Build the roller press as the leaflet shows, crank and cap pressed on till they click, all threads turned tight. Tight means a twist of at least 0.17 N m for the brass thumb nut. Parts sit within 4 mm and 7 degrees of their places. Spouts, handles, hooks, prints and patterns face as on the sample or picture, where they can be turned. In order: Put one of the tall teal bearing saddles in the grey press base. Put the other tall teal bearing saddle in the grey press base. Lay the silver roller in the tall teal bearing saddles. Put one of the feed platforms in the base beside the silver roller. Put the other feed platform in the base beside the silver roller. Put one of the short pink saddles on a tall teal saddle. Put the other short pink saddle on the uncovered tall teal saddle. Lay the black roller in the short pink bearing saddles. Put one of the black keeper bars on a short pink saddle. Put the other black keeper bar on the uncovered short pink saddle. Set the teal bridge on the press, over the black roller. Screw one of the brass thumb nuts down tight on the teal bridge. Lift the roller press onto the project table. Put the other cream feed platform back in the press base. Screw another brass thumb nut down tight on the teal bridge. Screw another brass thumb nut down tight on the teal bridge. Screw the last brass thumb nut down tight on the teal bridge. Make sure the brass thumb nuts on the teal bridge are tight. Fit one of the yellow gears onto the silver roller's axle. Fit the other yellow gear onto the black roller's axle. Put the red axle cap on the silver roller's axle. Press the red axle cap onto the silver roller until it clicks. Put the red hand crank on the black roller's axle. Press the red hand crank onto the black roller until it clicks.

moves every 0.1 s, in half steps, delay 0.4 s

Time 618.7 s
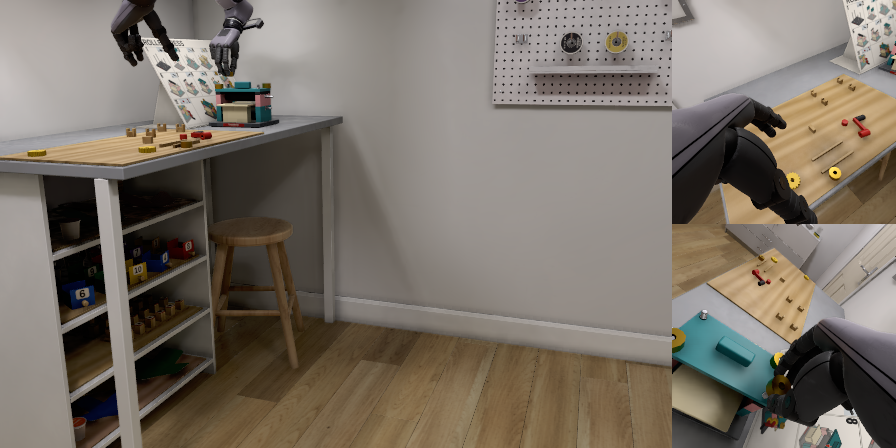C514 R412504785499600500465500406019t515529624i522563625m505562625r488542556l472540551e465429750 L405494601526591534584497446096t515510624i526396625m505396626r489460566l473462559e483421543

hold
hold
hold
hold
R500504500
R500508500
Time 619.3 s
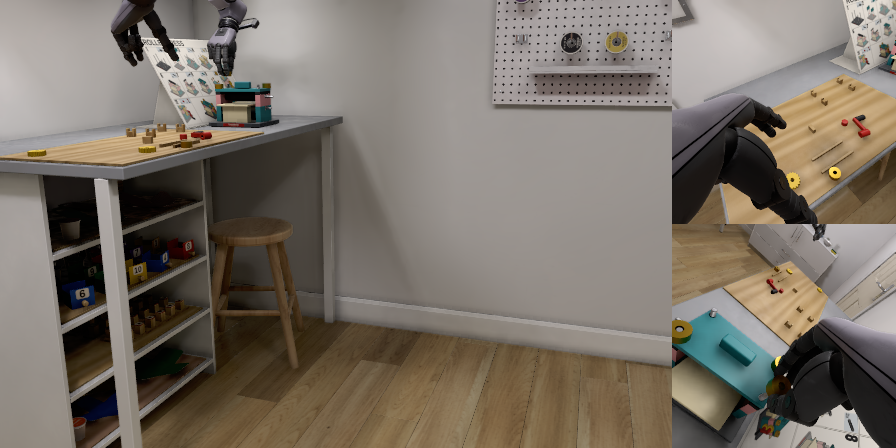C514 R411504785500600500475500403019t515529624i522563625m505562625r488542556l472540551e459429749 L405494601526590534584497446096t515510624i526396625m505396626r489460566l473462559e483421543

R500510500
R501512503
R501512503
R499510502
R500510500
R503512499501498498500
R500512500
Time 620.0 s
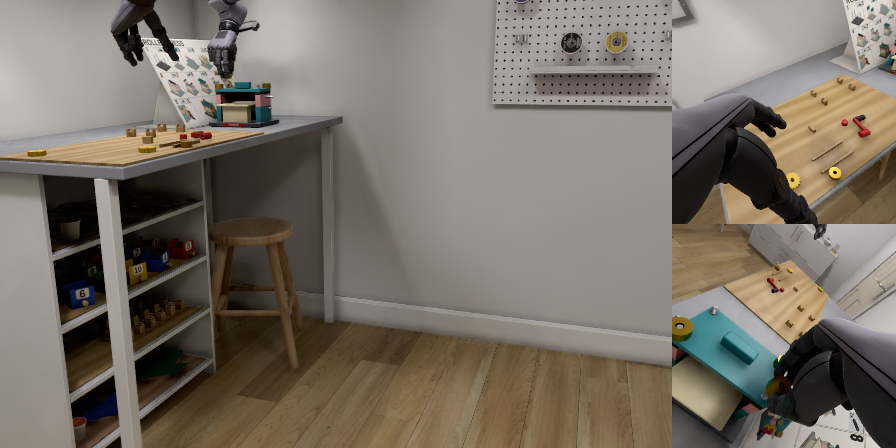C514 R412506785500600500475500403019t515529624i522563625m505562625r488542556l472540551e457429749 L405494601526591534584497446096t515510624i526396625m505396626r489460566l473462559e483421543

R498510499
R500510500
R502510501
R500510500
R500506500
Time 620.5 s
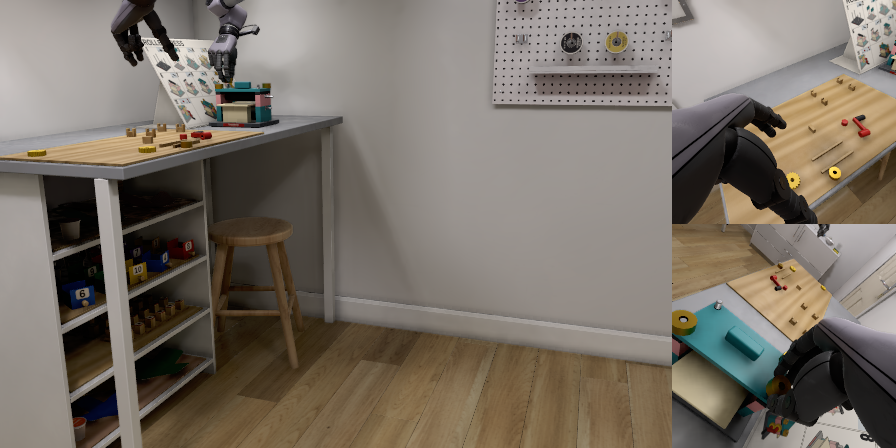C514 R412510785500600500476500403019t515529624i522563625m505562625r488542556l472540551e453428749 L405494601526591534584496446096t515510624i526396625m505396626r489460566l473462559e483421543

R500504500
hold
hold
hold
hold
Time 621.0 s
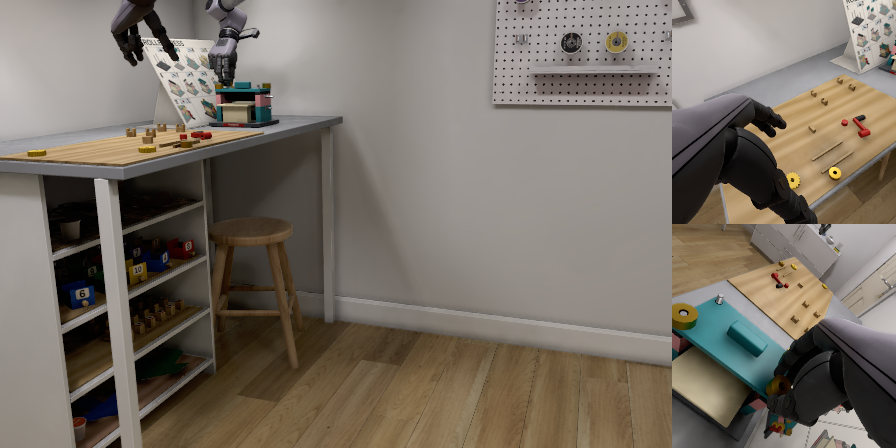C514 R412512785500600500476500403019t515529624i522563625m505562625r488542556l472540551e450428748 L405494601526590534584497446096t515510624i526396625m505396626r489460566l473462559e483421543

hold
R501502498
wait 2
R500502500500548500500
R500500500500594500500
R503500499499610502500
R503500499499614502500
R503500499499610502500
R503500499499602502500
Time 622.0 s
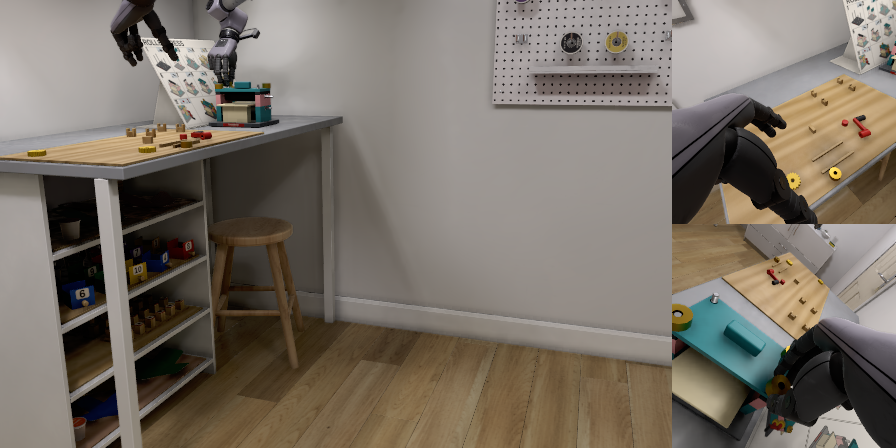C514 R411512785501600501463501407019t516529624i522563625m505562625r488542556l472540551e455429748 L404494601525591534584497446096t515510624i526396625m505396626r489460566l473462559e483421543

R504500497501598503500
R502500496501590503500
R502500496501586503500
R499500497502586501500
R499500497502588501500
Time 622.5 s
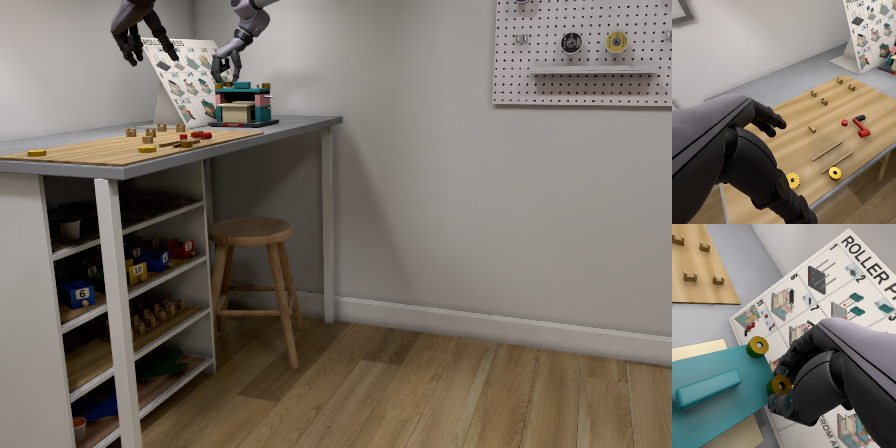C514 R411512785502600499402502479019t515529624i522564625m505563625r488542556l472540551e490430745 L405494601526590534584496446096t515510624i526396625m505396626r489460566l473462559e483421543

R499500497502592501500
R501500498502602501500t504515496
R501500498501610498500
R499500497501616498500
R498500499501616498500
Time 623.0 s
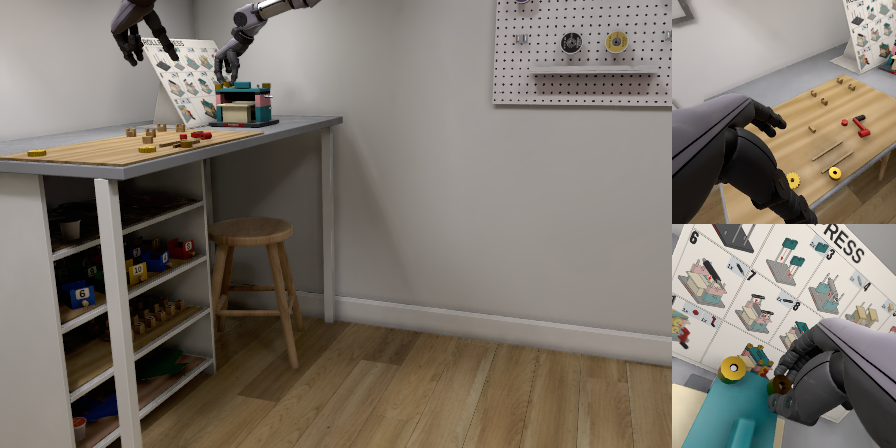C514 R411512785500600499418501557019t514530624i522564625m505563625r488542556l472540551e497439730 L405494601526591534584497446096t515510624i526396625m505396626r489460566l473462559e483421543

R498500499501614498500
R499498497501614498500
R499498497502616496500t501514496
R498500499500614496500
R500498500499614497500
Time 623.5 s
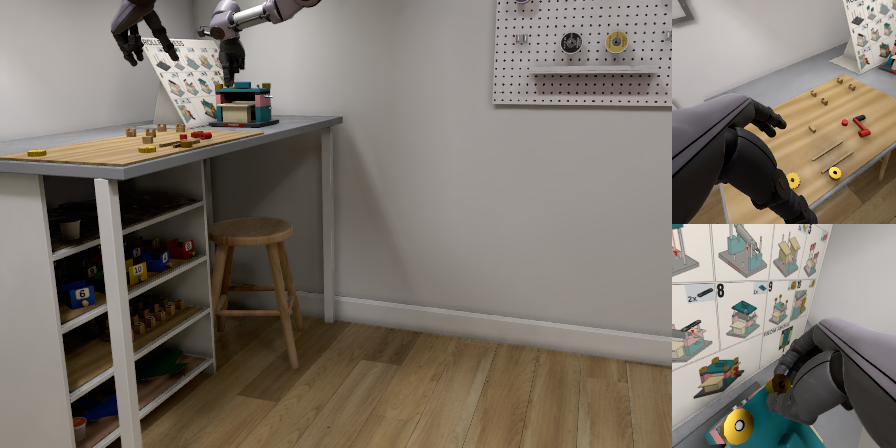C514 R412512785499600499503501600019t517530624i522565625m505563625r488542556l472540551e479449716 L405494601525591534584497446096t515510624i526396625m505396626r489460566l473462559e483421543

R501498498499612497500t500508498i500494499m500496499
R501498498499614497500t500501500i500499500m500499500
R501498498499594497500t501500500i500501500m500501500
R501498498498550499500t501500500i500501500
Rt500500499i500501500m500501500
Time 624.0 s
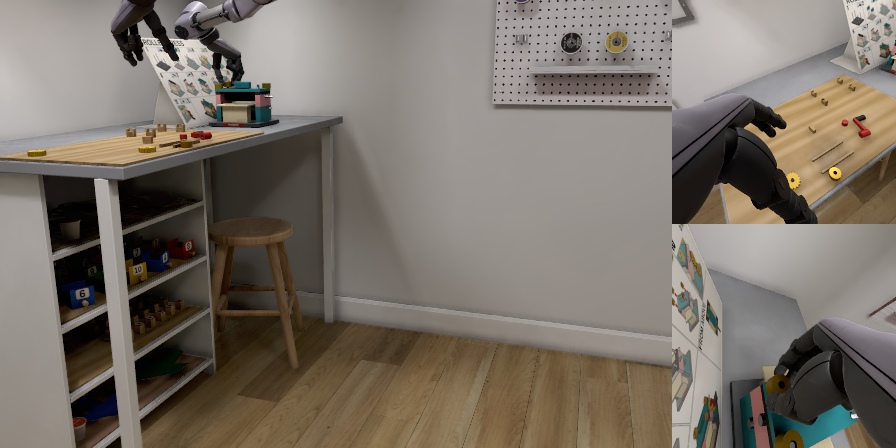C514 R411512785499600500588501547019t517530624i522564625m505563625r488542556l472540551e450445721 L405494601525591534584497446096t515510624i526396625m505396626r489460566l473462559e483421543

Rt500500499i500501500m500502500
R500500500t500497500i500504500m500505500
Rt499492500i501507500m500508500r500499504l500499504
Rm500507500r500499505l501498505
Rt499496500r500499505l501498505
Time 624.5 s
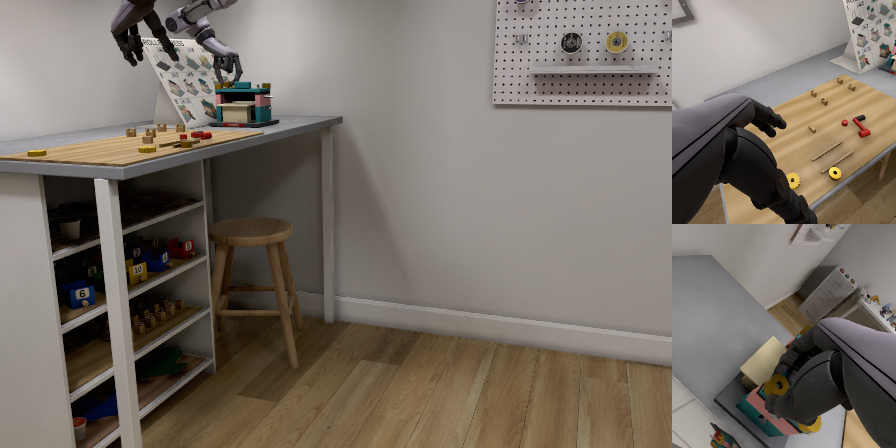C514 R411512785500600499599500485023t517527625i522566626m505564625r488542556l472540551e435435731 L405494601526590534584497446096t515510624i526396625m505396626r489460566l473462559e483421543

Rt499500500r500499505l500499504
R499498502500474500500r500499505l500500503
R498492504503430499500
R500492500503400499500
R501496498500386500500
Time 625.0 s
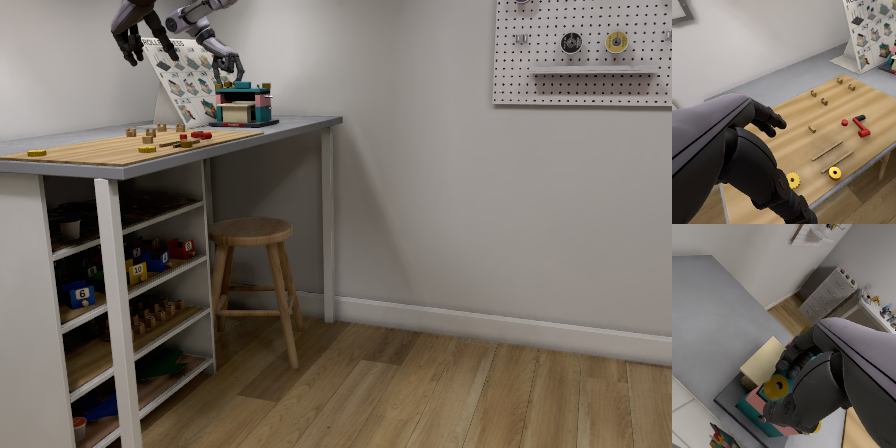C514 R412512785500600499599500485038t516520624i523573626m505573625r488541561l473538556e435435731 L405494601526590534584497446096t515510624i526396625m505396626r489460566l473462559e483421543

R500500500500386500500
R500500500502386501500
R501500498502388501500
R502500501500386500500
R501500503500386500500
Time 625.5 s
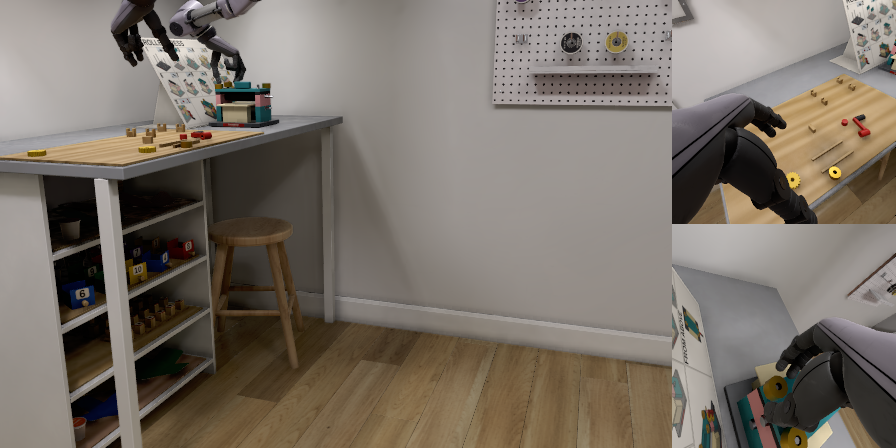C514 R411511785500600499588500548038t515520624i523574626m505573625r489540566l473538559e450445721 L405494601526591534584496446096t515510624i526396625m505396626r489460566l473462559e483421543

R499498502501388503500
R500498500499386502500
R500498500499384502500
R499498502498390504500
R499498502498400504500
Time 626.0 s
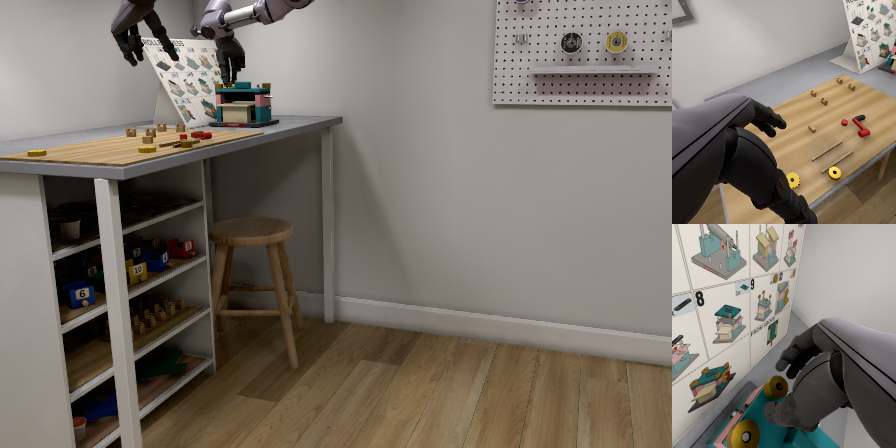C514 R411511785502600500503500600038t515520624i523574626m505573625r489540566l473538559e478449716 L405494601526590534584496446096t515510624i526396625m505396626r489460566l473462559e483421543

R499498502499410502500
R499498502497414501500
R501500503498414499500
R501498503497412501500
R499496502497408501500
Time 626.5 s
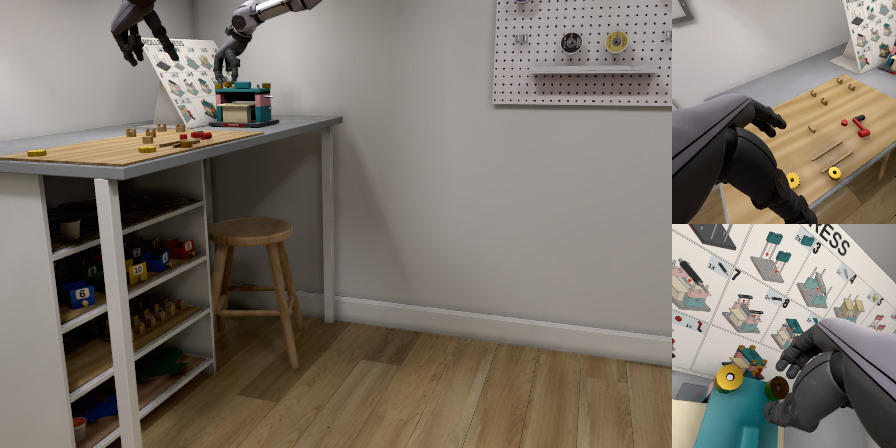C514 R411511785501600501417501556038t515520624i523574626m505573625r489540566l473538559e497438730 L405494601526590534584496446096t515510624i526396625m505396626r489460566l473462559e483421543

R497496501497404501500
R497496501497396501500
R497498501498390499500t500502500i500497500m500499500
R497502501498392499500t500505500i499493500m500496500
R496508500496398498500t500505500m500496500
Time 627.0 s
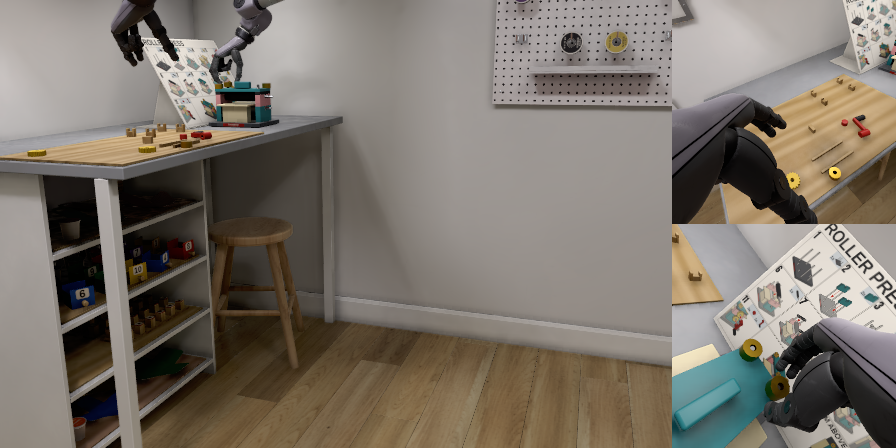C514 R412511785501600501402502479038t515520624i523574626m505573625r489540566l473538559e491430745 L405494601526590534584497446096t515510624i526396625m505396626r489460566l473462559e483421543

R497504496496428498500t500505500i499493499m500496500
R496498494497466496500t500504500i500498499m500496500
Rt500504500m500496500
Rt500499500m500496500
R500498500500500500500i500501500m500495500
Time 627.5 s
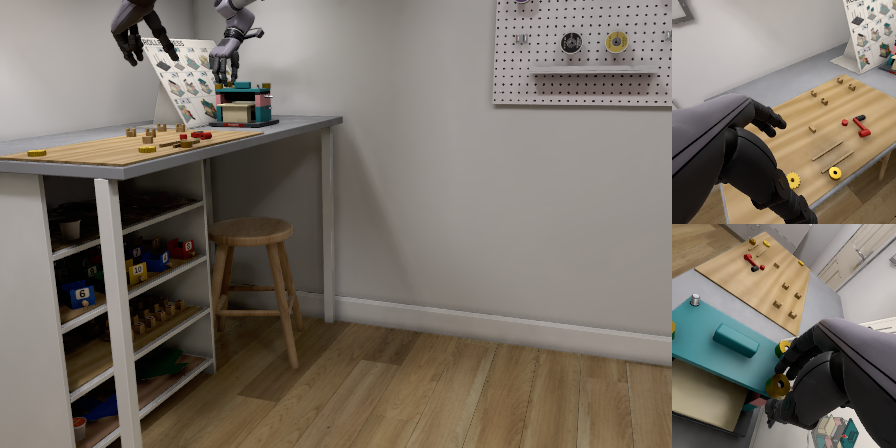C514 R412512786499600501462501407029t515524624i522568626m505570625r489540566l473538559e456429749 L405494601525591534584497446096t515510624i526396625m505396626r489460566l473462559e483421543

Rm500495500
R500500500t500501499m500495500
Rt500505499i500499500m500499499
Rt500509498i500497499m500498498r500500498l500500498
R501502503500530500500r500500497
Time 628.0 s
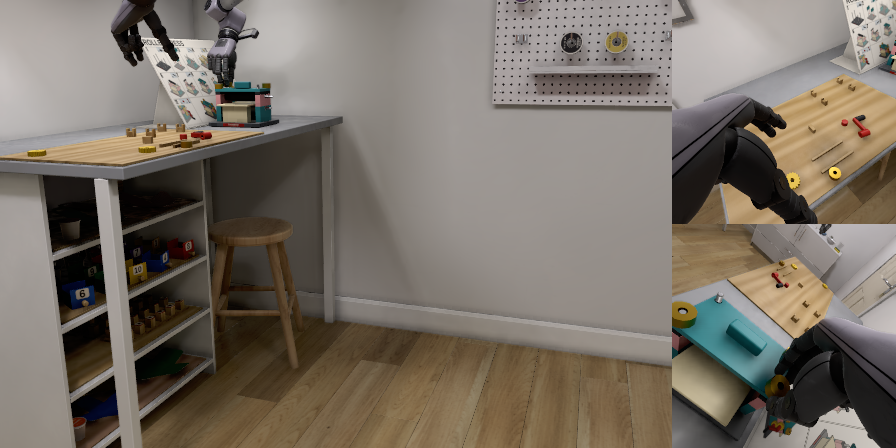C514 R411512785500600500477501403024t515526625i522566625m505563625r489540566l473538559e449427748 L405494601526590534584497446096t515510624i526396625m505396626r489460566l473462559e483421543

R501502503500576500500t501507499i500498500m500497499r500500497l500500497
R504502500500604500500m500497499r500500497
R504500497499610502500t502507499i500495499m500496499r500500497l500500498
R503500495499612502500t502508498m500495498r500500497l500500498
R502502496499604502500t502510497i500494498m500495498r500501497l500500498
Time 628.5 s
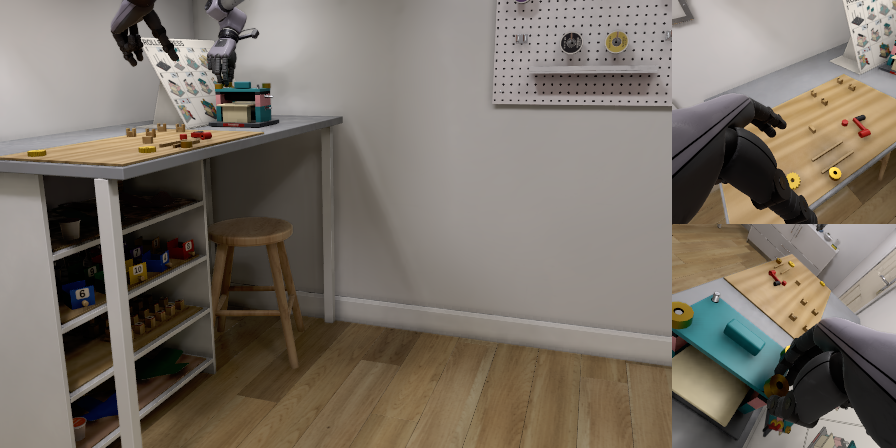C514 R411512785500600501468501405020t515528624i522566625m505562625r489540564l473538558e452428748 L404494601525591534584497446096t515510624i526396625m505396626r489460566l473462559e483421543

R502502496500598504500t502512496i499493498m500494497r500501497l500501498
R501500494501590503500t503513496m500494498l500501498
R498500495501586503500r500501498l500501498
R498500495501584503500
R498498495501586503500
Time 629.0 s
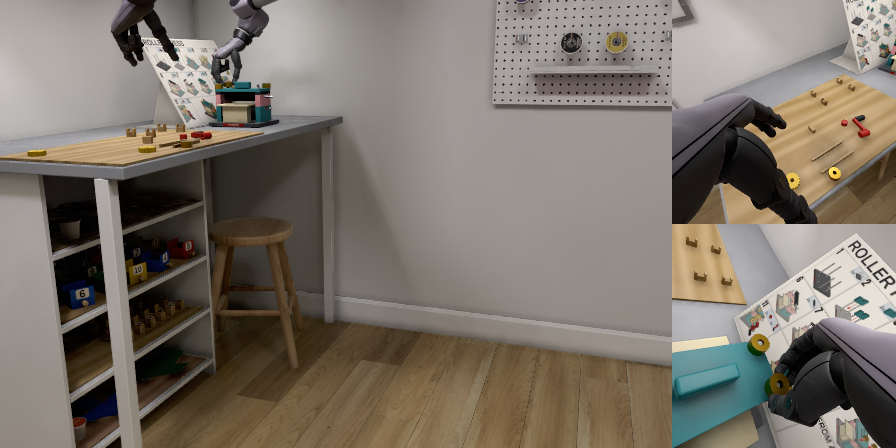C514 R411512786502600500404502473019t514529624i522566625m505561625r488541559l473538554e488431745 L405494601526590534584496446096t515510624i526396625m505396626r489460566l473462559e483421543

R497500496502590501500r500501499l500501499
R496500496502600501500
R495500497502610501500
R495498497502616501500
R494498499503614499500
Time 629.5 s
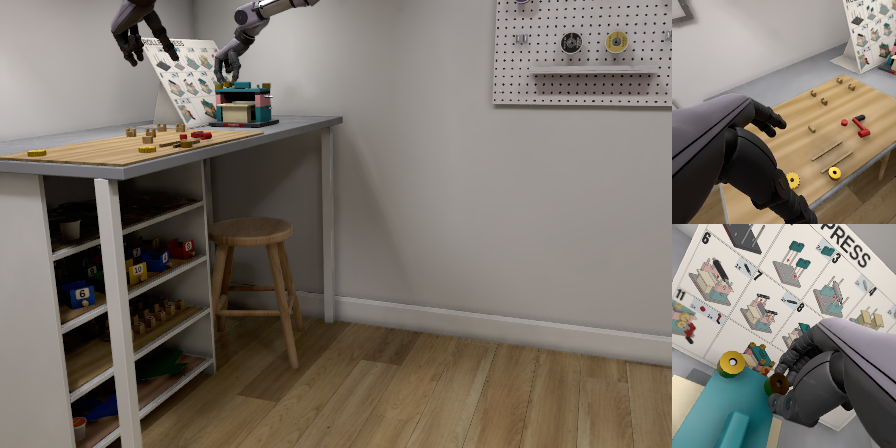C514 R412512785501600499414501551018t515530624i522566625m505561625r488542556l473539552e497438731 L405494601526590534584496446096t515510624i526396625m505396626r489460566l473462559e483421543

R496498500503614499500
R495498502503614499500
R495498502501614498500
R494498504501616498500
R496498504501616498500
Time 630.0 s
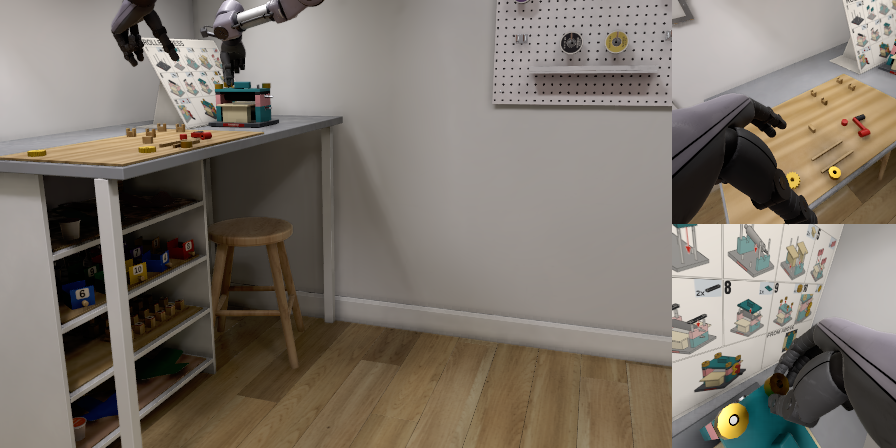C514 R412513785500600499494501600018t515529624i522565625m505561625r488543556l472540551e481448717 L405494601526591534584496446096t515510624i526396625m505396626r489460566l473462559e483421543

R496498503501612498500t503510498i500495499m500497499
R499498502499612497500t501503500i500498500m500499500
R499496502499606497500t500499500i500500499m500501500
R500496500499570497500i500501500
Rt500500499i500501500m500501500
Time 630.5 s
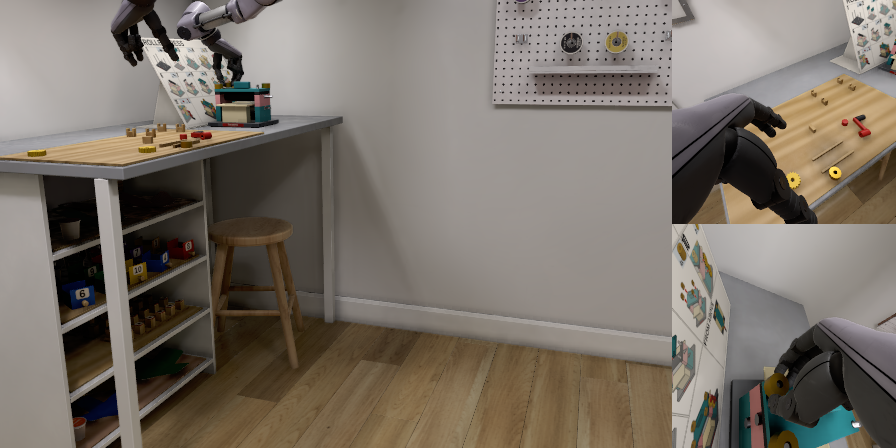C514 R411513785499600500584501554018t515529624i522565625m505560624r488543556l472540551e452446720 L405494601525591534584497446096t515510624i526396625m505396626r489460566l473462559e483421543

Rt500500499i500501500
Rt500498500i500503500m500503500
Rt501494500i501507500m500509500r500499503l500499502
Rt501492500m500510500r500498506l500499504
Rt501495500r500497507l500499505
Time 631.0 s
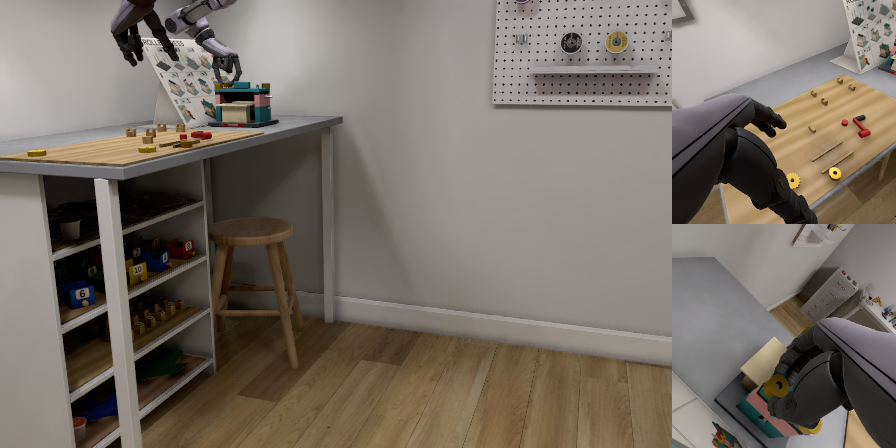C514 R411512785500600500599500486022t514527624i522566625m505562625r488543556l472540551e434435730 L405494601526590534584497446096t515510624i526396625m505396626r489460566l473462559e483421543

Rt500499501i500501501r500498506l500499505
R500498500500476500500r500499504l500499504
R499494502501432503500m500501500r500500503l500499503
R503494499501398503500
R504496497500386500500
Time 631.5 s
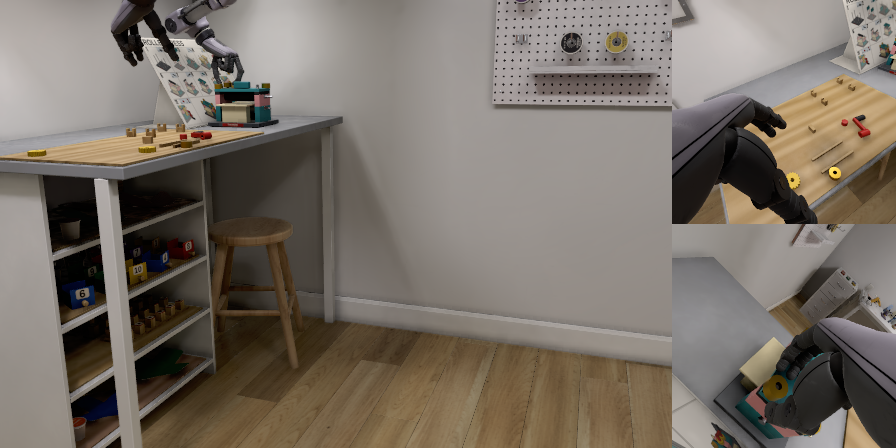C514 R411512785500600500599500486038t515519624i523573625m505572625r489541561l473539555e434435730 L405494601526590534584497446096t515510624i526396625m505396626r489460566l473462559e483421543

R501498498501386498500
R500500500502384501500
R500502500502386501500
R499500502502386501500
R499498502501386503500
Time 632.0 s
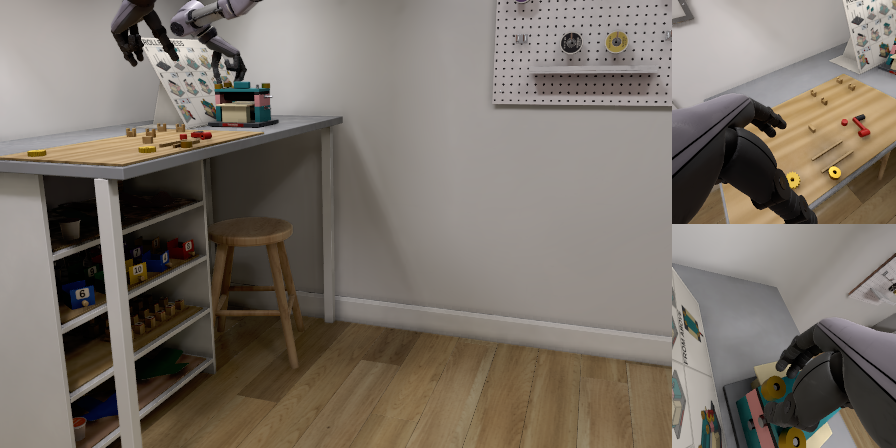C514 R411511785500600499588501547038t515520625i523573626m505573625r489540566l473537559e450445721 L405494601526590534584496446096t515510624i526396625m505396626r489460566l473462559e483421543

R500498500499386502500
R500500500499386502500
R500500500501386503500
R502498501501392503500
R499498502498404504500
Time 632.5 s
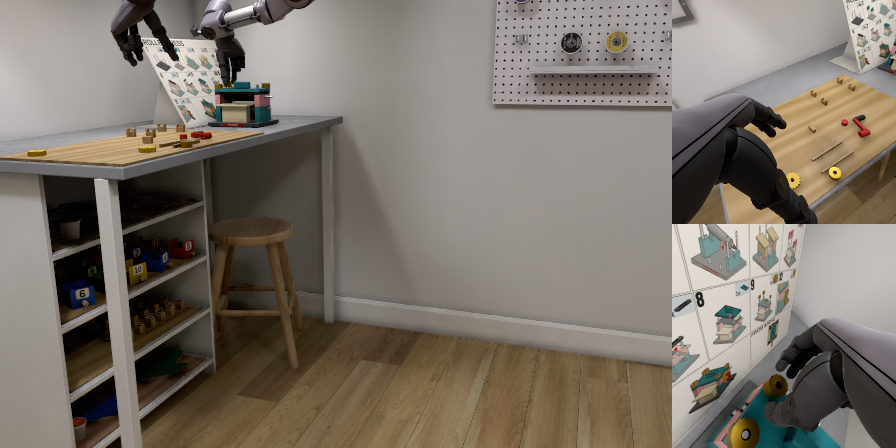C514 R411511785501600500502500600038t515520625i523573626m505573625r489540566l473537559e479449716 L405494601526590534584496446096t515510624i526396625m505396626r489460566l473462559e483421543

R496498503498410504500
R501498503499414502500
R501498503498416499500
R499498502498414499500
R496498503497410501500
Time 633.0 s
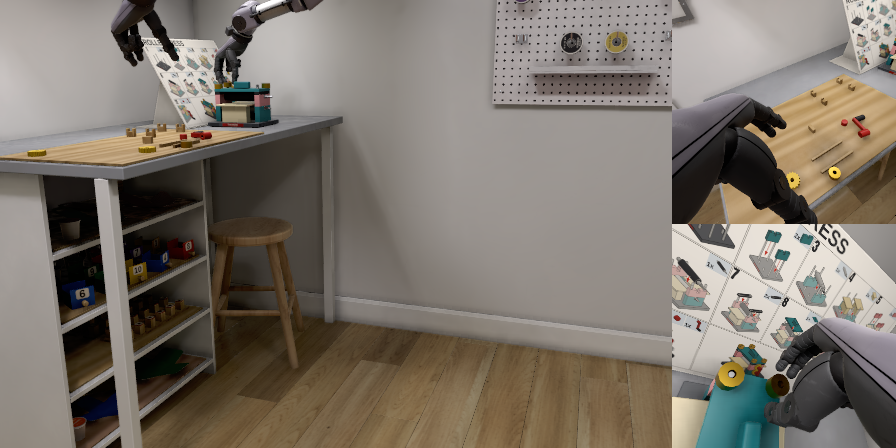C514 R412511785501600500418500557038t515520625i523573626m505573625r489540566l473537559e497439729 L405494601526590534584496446096t515510624i526396625m505396626r489460566l473462559e483421543

R499498502497406501500
R497496501497398501500
R497496501497394501500t500502500i500498500
R496502500497394501500t500506500i499494500m500496501
R497506501498400499500i499494500
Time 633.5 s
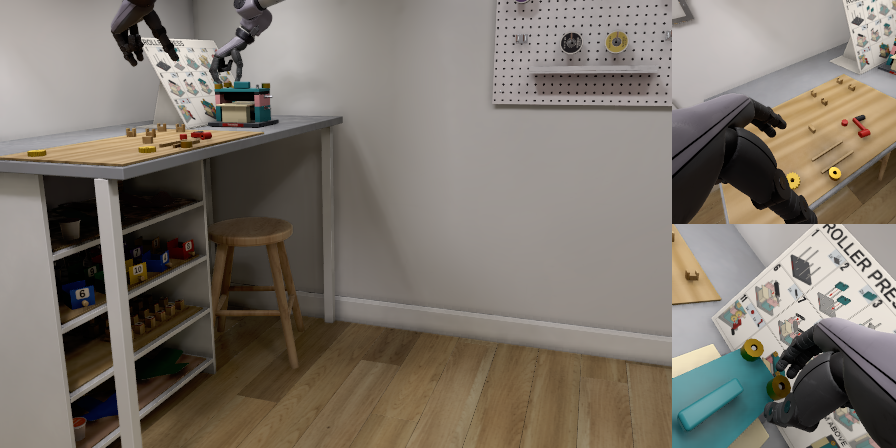C514 R412512785501600501402501481038t515520625i523573626m505573625r489540566l473537559e492430745 L405494601526590534584497446096t515510624i526396625m505396626r489460566l473462559e483421543

R497506496499422497500t500505500i499493500m500495500
R496500494497458496500t500505500i499493500m500494500
R500498496499488497500t500505500i499493500m500494500
R501500498t500500499i499493500m500494500
Ri500498499m500494499
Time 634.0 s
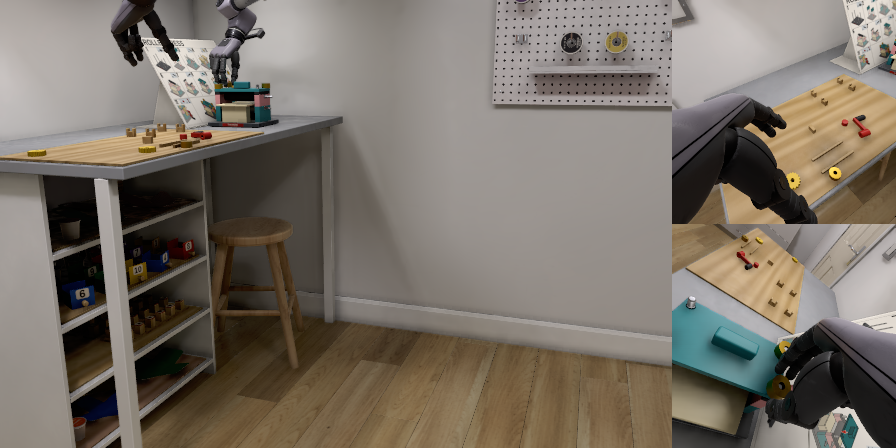C514 R412512786499600501457500410030t515525625i522568626m505571626r489540566l473537559e459430749 L405494601525591534584497446096t515510624i526396625m505396626r489460566l473462559e483421543

Rt501505499i500496499m500498499
Rt501513498i499494498m500498499r500500499l500500499
Rt502518496i499491497m500495497r500500497l500500497
Ri499490497
R497498501r500500497l500500498
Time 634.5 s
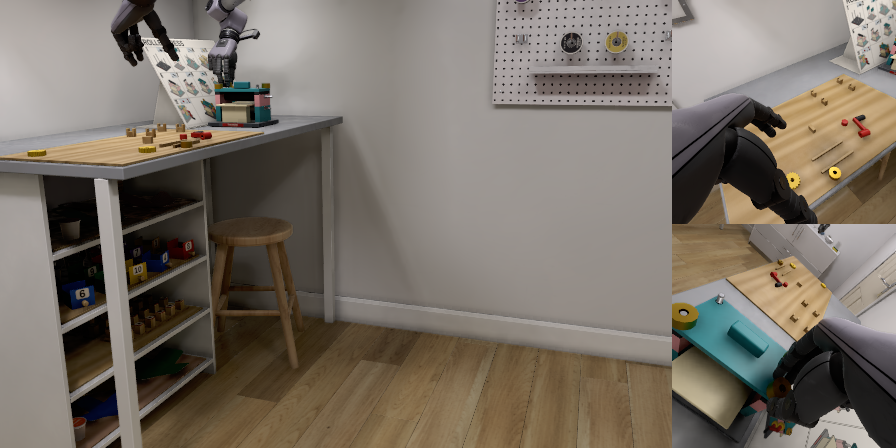C514 R411513785499600500475500403022t514525624i522561626m505563626r489540566l473537559e450428748 L405494601526591534584497446096t515510624i526396625m505396626r489460566l473462559e483421543

Rt502517496m500494498r500500497l500500498
Rr500500497l500500498
Rt502517495r500500497l500500498
Ri499489496r500501497l500501498
R499500502500504500500t502518495m500493497r500501497l500501498
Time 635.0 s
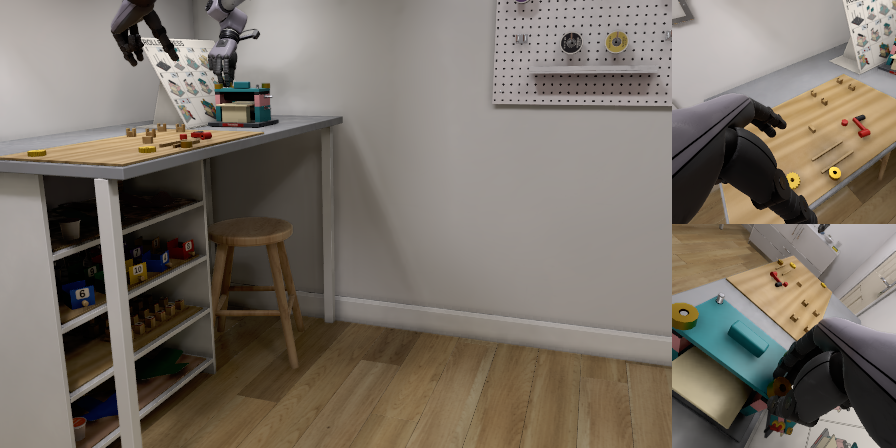C514 R412513785500600500475500403019t514527625i522561626m505562625r489540563l473537556e449427748 L405494601526590534584496446096t515510624i526396625m505396626r489460566l473462559e483421543

R499500502500540500500l500501498
R497500501500582500500
R500500500500606500500r500501499l500501499
R502500501500612500500
R503500499499610502500
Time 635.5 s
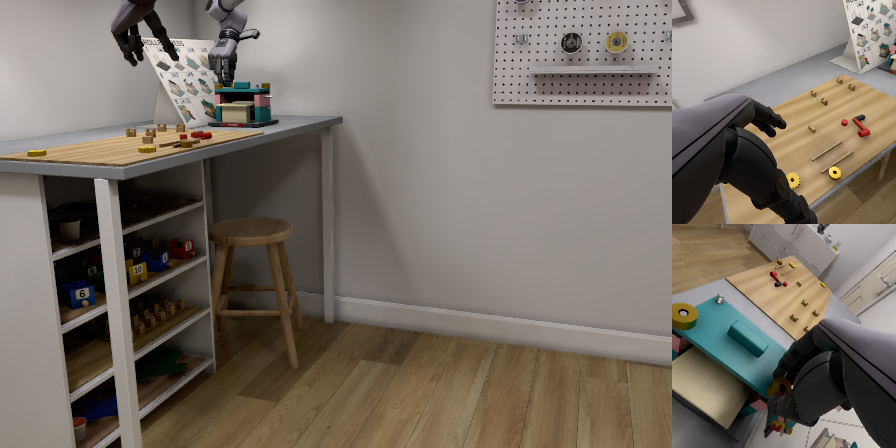C514 R411513785500600500474500403019t514528625i522561626m505562625r488541558l473538553e449427749 L405494601526590534584496446096t515510624i526396625m505396626r489460566l473462559e483421543

R504500500499604502500
R504500500501598503500
R504500497501594503500
R502500496501590503500
R501498498502588501500
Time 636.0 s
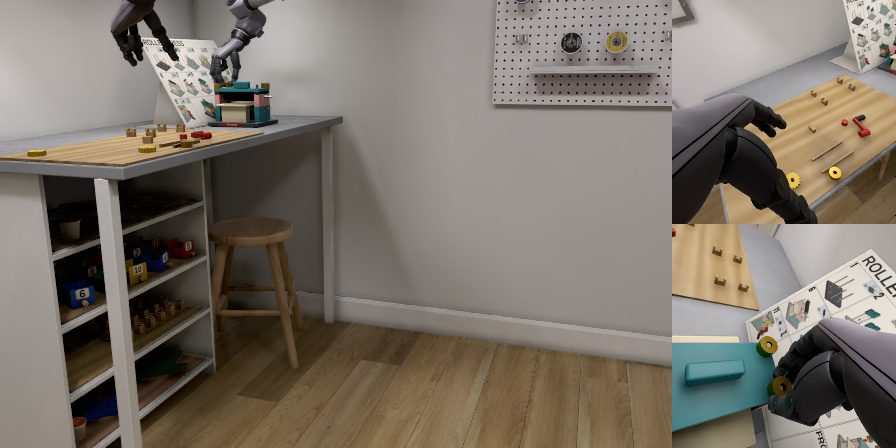C514 R411513785501600500409501459019t514528625i522561626m505563625r488542556l472539551e484431746 L405494601526590534584496446096t515510624i526396625m505396626r489460566l473462559e483421543

R501498498502588501500
R502500496502592501500
R501500498500602500500t505516495i499488496r500501499l500501499
R501500498501610498500
R501498498503616499500
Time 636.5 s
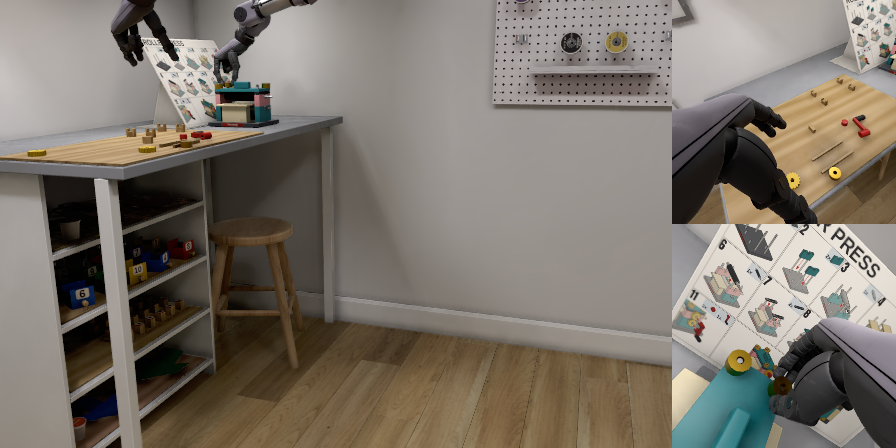C514 R411512785501600499409501541019t513529624i522562626m505564625r488542556l472539551e496437733 L405494601526591534584496446096t515510624i526396625m505396626r489460566l473462559e483421543

R499498497503614499500
R499498497501614498500
R499498497501614498500
R499498497499616497500
R499498497499616497500
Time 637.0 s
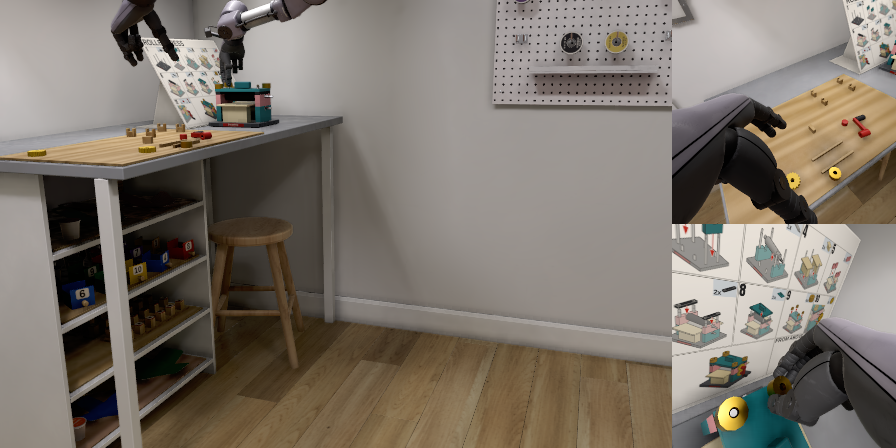C514 R411513785499600499480501598019t515529624i522562626m505563625r488543555l472540551e484447718 L405494601525591534584497446096t515510624i526396625m505396626r489460566l473462559e483421543

R498498499499616497500t501516496i499487496
R498498499499614497500t501510498i499492498m500495499
R498498499498616499500t500502500i500499500m500499500
R499498497498596499500t501500500i500501500m500500499
R497496496499554497500t501499500m500500499
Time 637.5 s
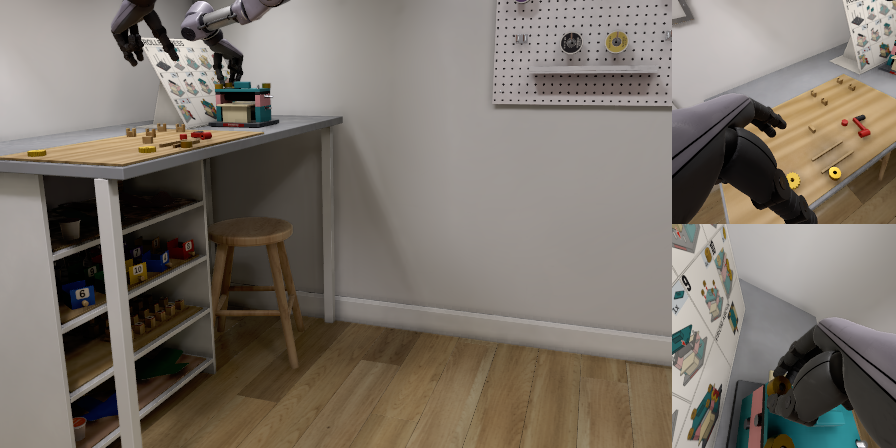C514 R411513785499600500575501566019t515529624i522562626m505563625r488543555l472540551e456447718 L405494601525591534584497446096t515510624i526396625m505396626r489460566l473462559e483421543

Ri500500499m500500499
R499500497t500498500i500500499
Rt500496500i500503500m500503500
Rt500493500i501509499m500508500r500498504l500498504
Rt500493500i501510499m500509500r500497506l500499504
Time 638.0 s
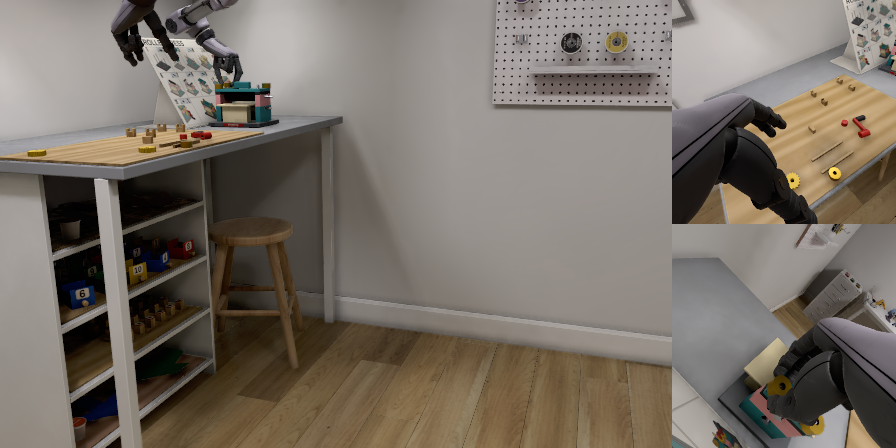C514 R411512785500600500599500487022t515528625i522565627m505566626r488543555l472540550e434435730 L405494601526590534584497446096t515510624i526396625m505396626r489460566l473462559e483421543

Rt500496500i501506499m500505500r500498508l500499504
Rt500499500i500501500m500501500l500499505
R502498501500476500500i500498500r500500504
R502494501501432503500l500499503
R504494497501400503500r500500502
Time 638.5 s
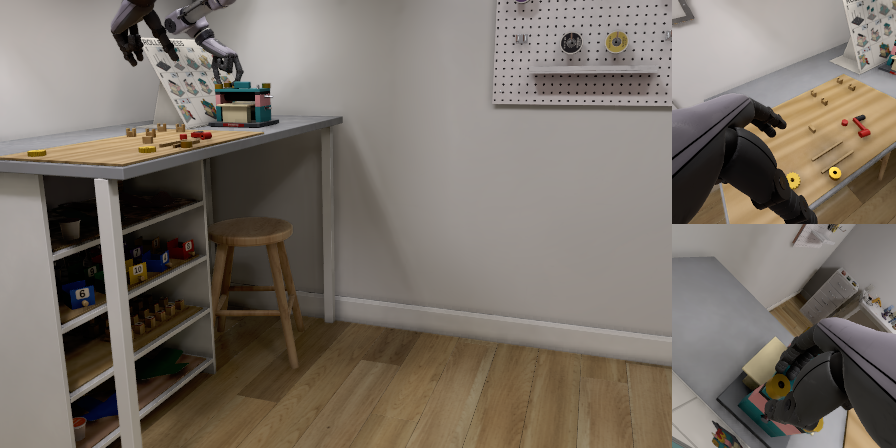C514 R411512785500600500599500486037t515521625i523573625m505573625r488541559l473539554e434435730 L405494601526590534584497446096t515510624i526396625m505396626r489460566l473462559e483421543

R502498496502390501500l500500501
R498500499503386499500
R500500500502386501500
R502500501500388500500
R502500501502388501500
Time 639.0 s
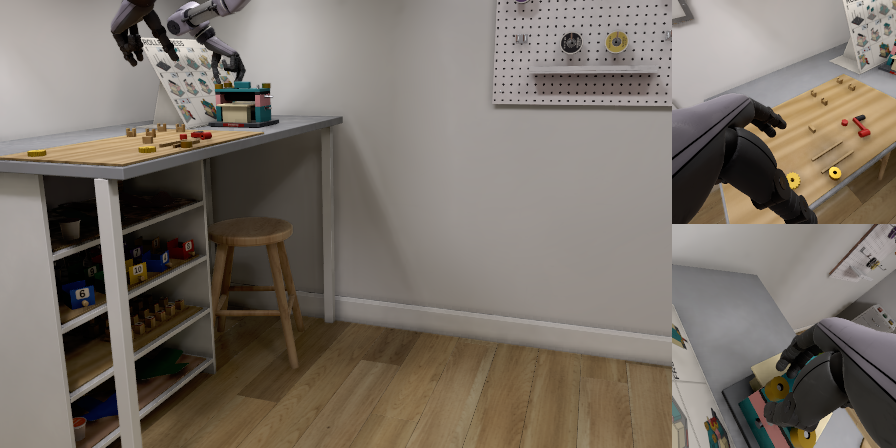C514 R411511785499600500596501529038t515520625i523574625m505574625r489540565l473538559e445443724 L405494601526590534584496446096t515510624i526396625m505396626r489460566l473462559e483421543

R500498500502384501500
R500500500501386503500
R499500502501386503500
R500498500499388502500
R500498500499392502500
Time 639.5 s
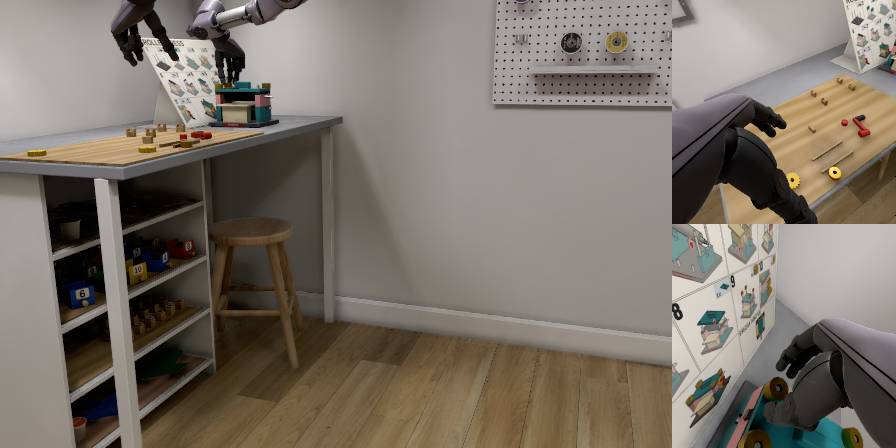C514 R411511785500600500523500597038t515520625i523573625m505574625r489540566l473538559e473449716 L405494601526590534584496446096t515510624i526396625m505396626r489460566l473462559e483421543

R499498502501400503500
R501498503499408502500
R501498503497414501500
R500498504499418502500
R499500502499416502500
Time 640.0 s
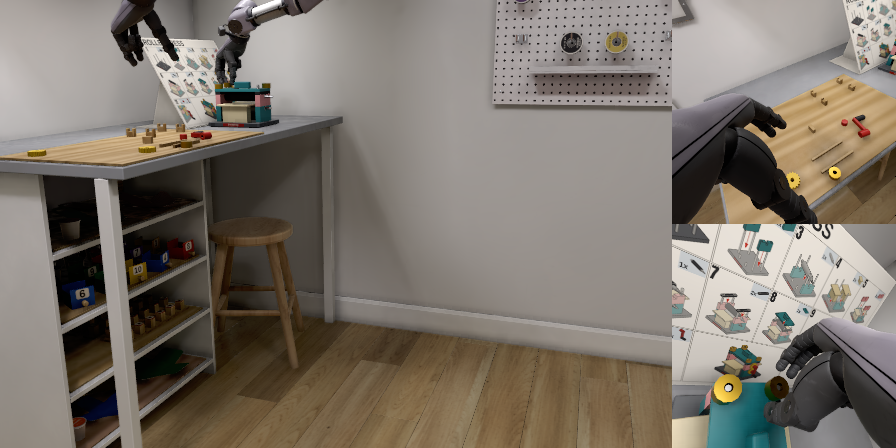C514 R411511785501600500429501570038t515520625i523573625m505574625r489540566l473538559e495441726 L405494601526590534584496446096t515510624i526396625m505396626r489460566l473462559e483421543

R497498501497408501500
R496496503497402501500
R496496503497394501500
R497498501498392499500t500502500i500499500m500499500
R498502499498396499500t500506500i500496500m500495500
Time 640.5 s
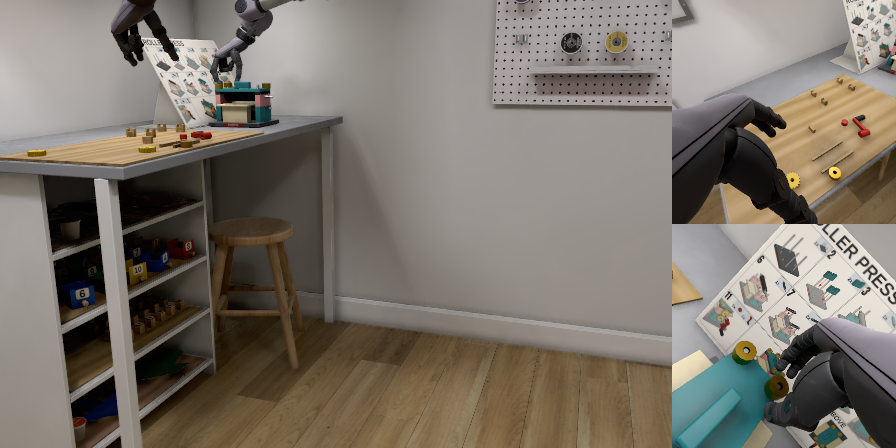C514 R412512785501600501400501497038t515520625i523573625m505574625r489540566l473538559e495431742 L405494601526590534584497446096t515510624i526396625m505396626r489460566l473462559e483421543

R498506499498402499500i500496500
R497504496498424499500t500506500i500495500m500495500
R496500496498460499500t500505500i500495500m500495500
Rt500505500i500495500m500495500
Rt500500499i500495500m500495500
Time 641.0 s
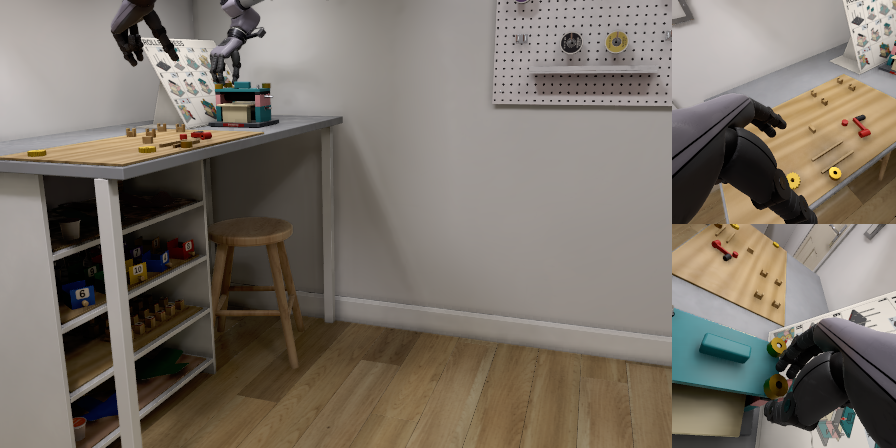C514 R412512785499600501444501417034t515522625i523572625m505572625r489540566l473538559e466431749 L405494601525591534584497446096t515510624i526396625m505396626r489460566l473462559e483421543

Ri500501500m500495500
Rt500503499i500499499m500499499
Rt501511498i500497499m500498499r500500499l500500499
R501500503501524498500t501513498i500495499m500497498r500500497l500500497
R501502503501570498500t501510498
